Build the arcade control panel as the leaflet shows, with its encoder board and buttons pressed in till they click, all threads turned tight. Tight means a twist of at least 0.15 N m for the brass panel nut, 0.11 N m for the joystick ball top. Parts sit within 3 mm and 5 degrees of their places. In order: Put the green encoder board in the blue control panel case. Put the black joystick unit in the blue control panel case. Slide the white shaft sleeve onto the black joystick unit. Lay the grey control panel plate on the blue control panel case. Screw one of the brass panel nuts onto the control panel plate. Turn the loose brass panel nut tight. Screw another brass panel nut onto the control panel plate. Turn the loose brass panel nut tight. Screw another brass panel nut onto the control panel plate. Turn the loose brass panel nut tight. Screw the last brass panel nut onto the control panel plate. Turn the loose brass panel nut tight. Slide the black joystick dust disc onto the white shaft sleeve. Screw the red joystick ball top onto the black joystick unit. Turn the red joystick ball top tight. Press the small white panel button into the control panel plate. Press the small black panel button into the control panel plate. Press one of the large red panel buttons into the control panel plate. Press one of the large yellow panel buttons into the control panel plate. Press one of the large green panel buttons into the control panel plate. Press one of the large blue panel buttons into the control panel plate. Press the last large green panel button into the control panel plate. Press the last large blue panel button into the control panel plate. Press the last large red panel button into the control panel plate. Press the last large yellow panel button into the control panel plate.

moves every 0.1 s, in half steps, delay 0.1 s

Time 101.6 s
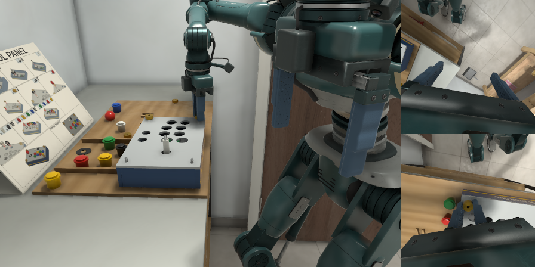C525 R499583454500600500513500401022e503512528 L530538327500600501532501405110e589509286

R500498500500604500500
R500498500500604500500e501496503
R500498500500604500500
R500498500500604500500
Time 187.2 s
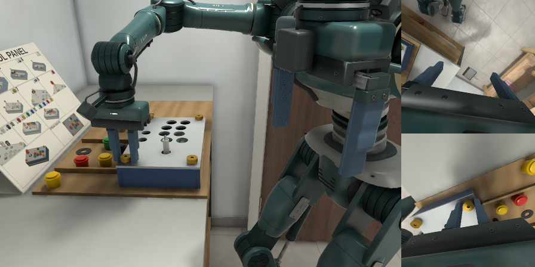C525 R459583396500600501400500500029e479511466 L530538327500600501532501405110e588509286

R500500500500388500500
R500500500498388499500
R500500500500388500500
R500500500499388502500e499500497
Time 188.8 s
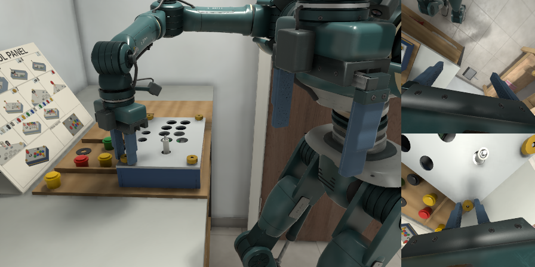C525 R459583396500600501579501439028e479515467 L530538327500600501532501405110e588509286

R500500500500500500500
hold
R501500498500506500500
R501500498500544500500
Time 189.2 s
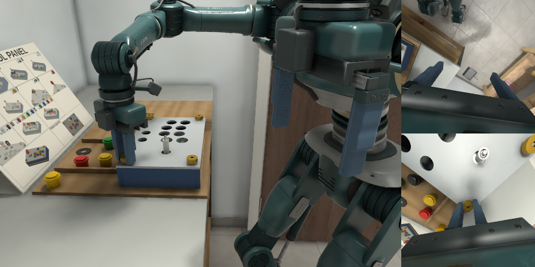C525 R459583396500600501579501439022e479515467 L530538327500600501532501405110e588509286

R501500498500584500500
R503500499500602500500
R503500499500604500500
R503500499500606500500
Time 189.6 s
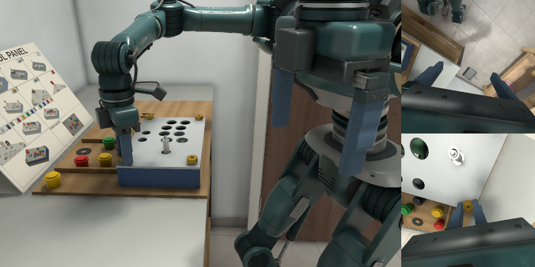C525 R459583396499600501530501405022e479514467 L530538327500600501532501405110e588509286

R503500499500606500500e501492498
R503500499500606500500
R501500498500606500500
R501500498500606500500
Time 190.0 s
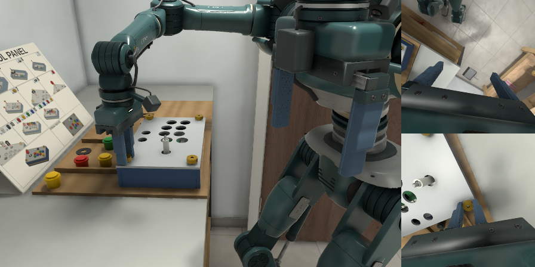C525 R459583396499600501454500411022e479513467 L530538327500600501532501405110e588509286

R501500498498606499500
R501500498498606499500e501488498
R501500498500606500500
R501500498500606500500
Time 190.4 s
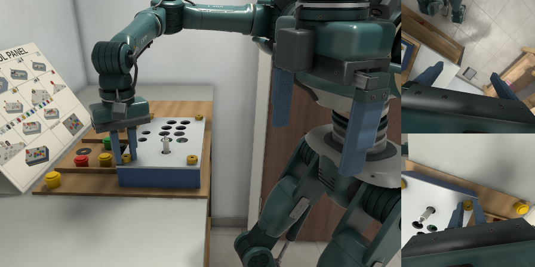C525 R459583396499600501405500470022e479511466 L530538327500600501532501405110e588509286

R501500498500606500500
R501500498500606500500
R501500498500606500500
R501502498500606500500
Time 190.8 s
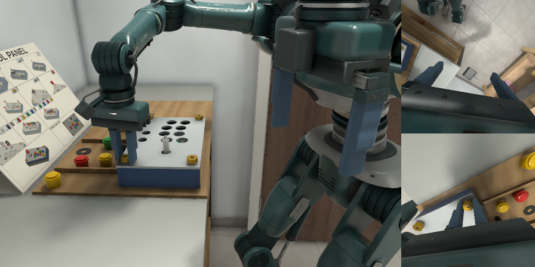C525 R459583396499600501412499547022e479510466 L530538327500600501532501405110e588509286

R501502498500606500500
R501502498500606500500
R501502498500606500500
R501502498500606500500e503486495
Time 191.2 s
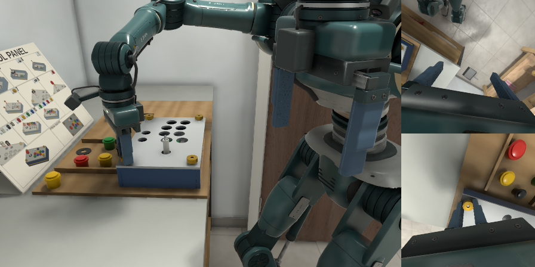C525 R459583396500600501471499596022e479509466 L530538327500600501532501405110e588509286

R501502498500598500500
R501502498500562500500
hold
hold
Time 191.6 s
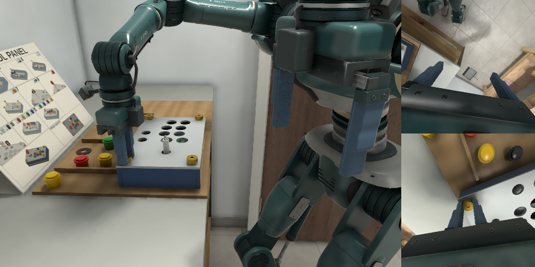C525 R459583396499600501526500597022e480507465 L530538327500600501532501405110e588509286

hold
R501502498500502500510
R501502498500502500507
hold
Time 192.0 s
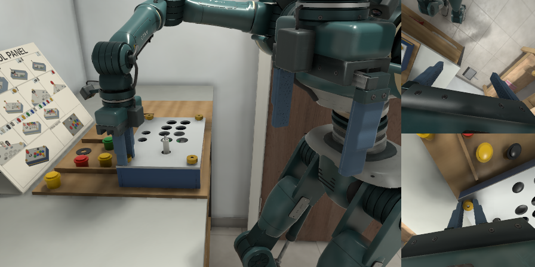C525 R459584396499600501526500596031e480507465 L530538327500600501532501405110e588509286

hold
hold
hold
R500486500
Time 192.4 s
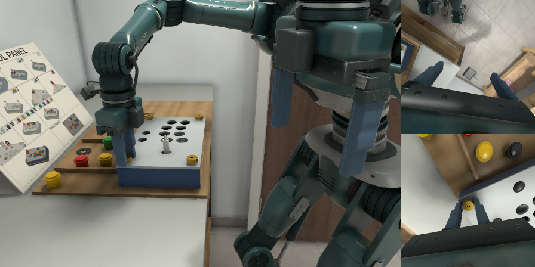C525 R459584396499600501527499596029e480507465 L530538327500600501532501405110e588509286

R496474505500500500520
R476468524
R455474545500498500500
R438490562
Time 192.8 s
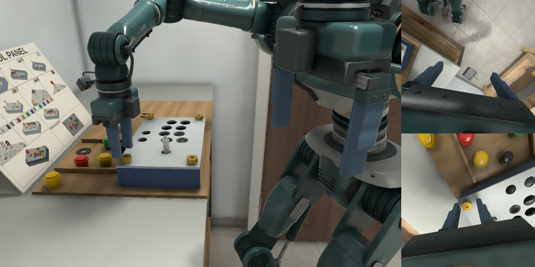C525 R454578401499600501527499596047e480505469 L530538327500600501532501405110e588509286

R431508569500496500500
R427522572500496500500
R427528572500496500500
R430530571500496500500
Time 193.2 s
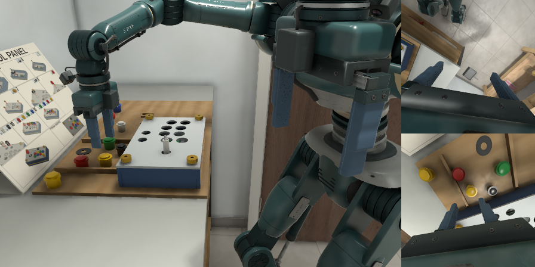C525 R439581416500600501524499597049e479509477 L530538327500600501532501405110e588509286

R430530571500496500500
R431534569
R435538565502498501500
R451536548502496501500
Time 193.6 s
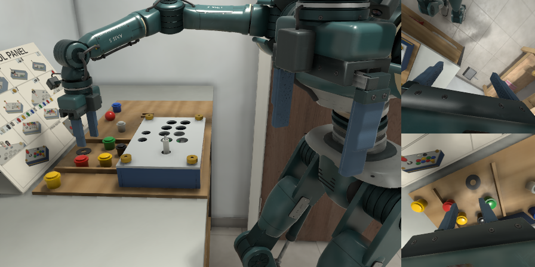C525 R424589431500600501522498598049e479516479 L530538327500600501532501405110e588509286

R470530528
R486516511
R497506503
hold
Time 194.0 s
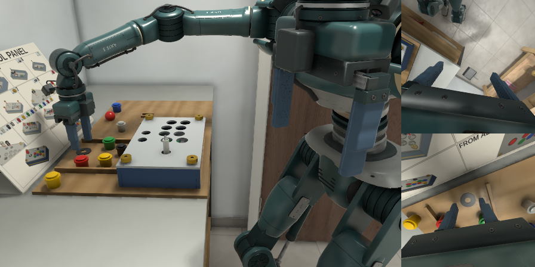C525 R420593435500600502520498598049e479519478 L530538327500600501532501405110e588509286

hold
R500510500
R500520500
R501526498
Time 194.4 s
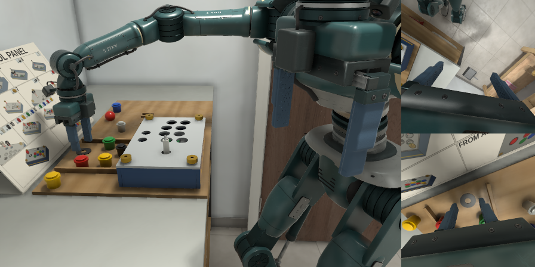C525 R420595435500600502520498598049e479520477 L530538327500600501532501405110e588509286

R501524498
R500516500
R499506502499500502500
R499502502499500502485
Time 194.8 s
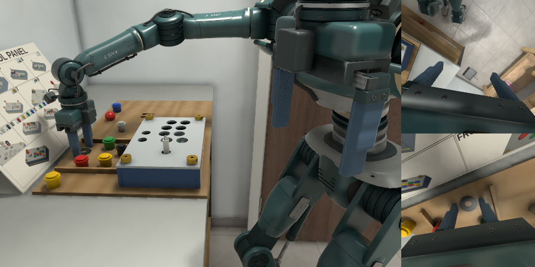C525 R420598435499600502520499598049e479522477 L530538327500600501532501405110e588509286

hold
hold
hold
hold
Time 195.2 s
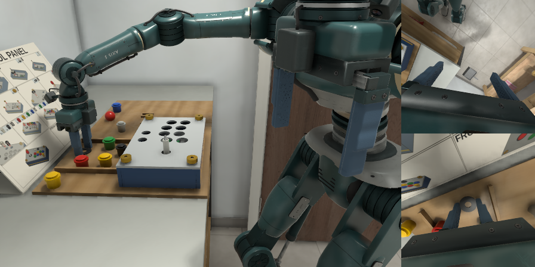C525 R420598435499600502520499598037e479522477 L530538327500600501532501405110e588509286

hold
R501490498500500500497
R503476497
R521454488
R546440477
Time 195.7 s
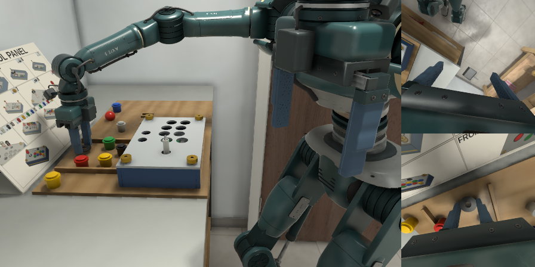C525 R422593434499600502520499598036e479518479 L530538327500600501532501405110e588509286

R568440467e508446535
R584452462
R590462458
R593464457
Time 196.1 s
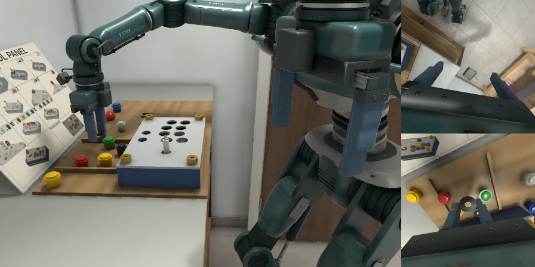C525 R439582426498600501520499598037e481508486 L530538327500600501532501405110e588509286

R593464455
R591466456
R591466456
R593466455
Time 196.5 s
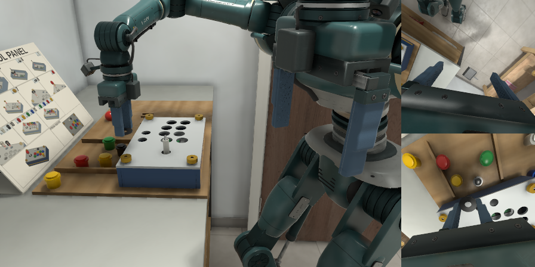C525 R458575416499600501520499598036e482502486 L530538327500600501532501405110e588509286

R593474455
R590484458
R571496466e501482474
R546506477
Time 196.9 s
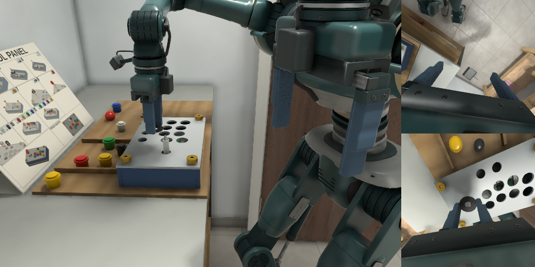C525 R477571407499600501520500598036e482497480 L530538327500600501532501405110e588509286

R523508489
hold
hold
hold
R497504501
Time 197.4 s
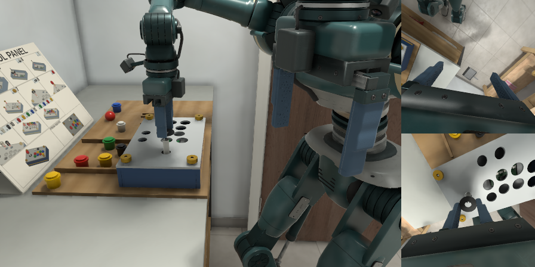C525 R480572406499600500520500598036e482497479 L530538327500600501532501405110e588509286

R497510501499500502500
R499522502
R502532501
R500524500
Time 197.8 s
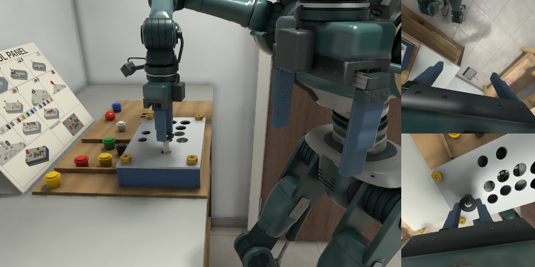C525 R480576406498600500520500598036e481499478 L530538327500600501532501405110e588509286

hold
hold
R500500500
R500502500
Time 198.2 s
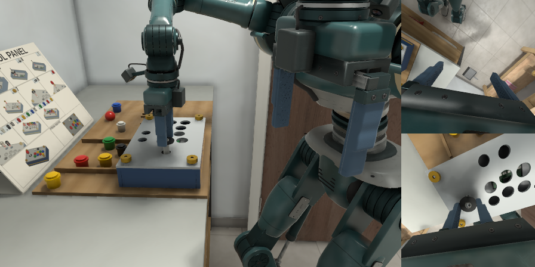C525 R480577406498600500520500598036e481500478 L530538327500600501532501405110e588509286

R500514500
R500526500
R500532500
R500530500
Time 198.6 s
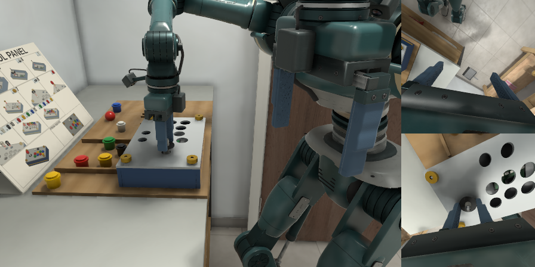C525 R480582406498600500520500598036e480502478 L530538327500600501532501405110e588509286

R500518500
hold
hold
R500502500500500500509
hold
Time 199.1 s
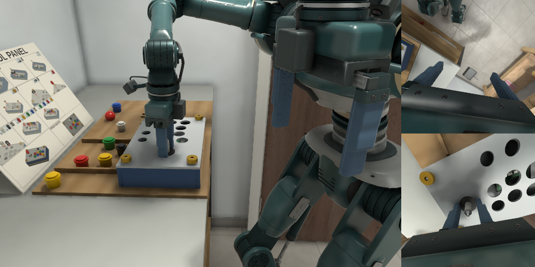C525 R480584406498600500520500598036e480503477 L530538327500600501532501405110e588509286

hold
hold
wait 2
R499490502
R499476502
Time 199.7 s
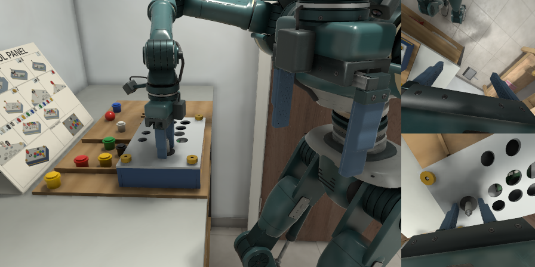C525 R480583406499600500520500598045e480503477 L530538327500600501532501405110e588509286

R500452500
R497438505500496500500
R480446528500478500500
R463466556500458500500
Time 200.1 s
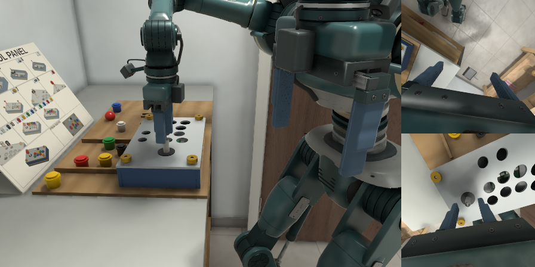C525 R478572408498600500514500599045e482499482 L530538327500600501532501405110e588509286

R450488576501444498500e513506572
R444506582501436498500e516510571
R444516584502434501500
R444518584502434501500
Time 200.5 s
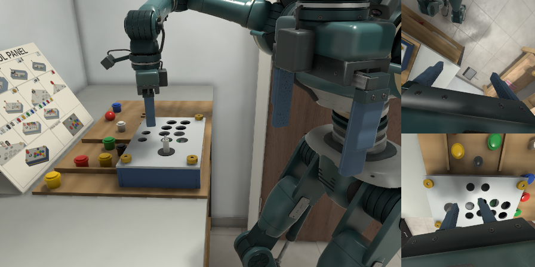C525 R466572426499600500469500595045e485501497 L530538327500600501532501405110e588509286

R445518585500434500500
R444516584500432500500
R444516584502432501500
R444516584502434501500
